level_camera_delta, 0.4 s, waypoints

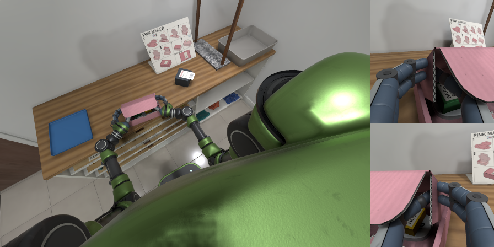R -196 664 493, -70 0 72, 72 0 70, 0, tips 0 -3 141, 12 14 146, -12 16 145. L -387 665 406, -10 0 100, 100 0 10, 2, tips 0 4 141, 12 -15 146, -12 -16 145. Base. Camera 1593, 0 90 43, 100 0 0

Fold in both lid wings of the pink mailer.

R497502500500499500499t500507496i500487496m500493497 L502502502499501500515t500513502i500491500m500490500 B500500500
